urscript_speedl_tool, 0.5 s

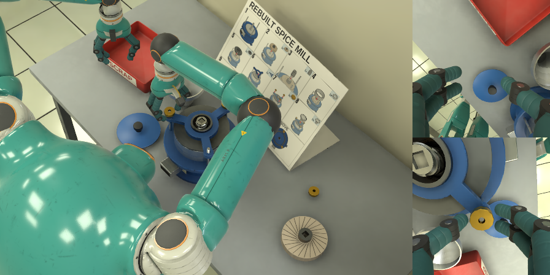R -86 1210 930, 0 100 -1, -85 -1 -52, 33, tips 0 -25 146, 12 25 147, -12 24 147. L -235 1180 1095, -1 100 1, 100 1 7, 48, tips 0 33 146, 12 -32 146, -12 -32 146. Base. Camera 1382, 1 82 57, 100 -1 0

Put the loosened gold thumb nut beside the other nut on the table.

speedl(in_tool([0.002, 0.001, 0.000, 0.00, -0.01, 2.05]), a=5) # right
rq_move(190) # right
set_thumb([0.000, 0.000, 0.000]) # right
set_index([0.000, 0.000, 0.000]) # right
set_middle([0.000, 0.000, 0.000]) # right
speedl(in_tool([0.000, 0.000, 0.000, 0.00, 0.00, 0.00]), a=5) # left
rq_move(156) # left
set_thumb([0.000, 0.000, 0.000]) # left
set_index([0.000, 0.000, 0.000]) # left
set_middle([0.000, 0.000, 0.000]) # left
set_base([0.000, 0.000, 0.000])
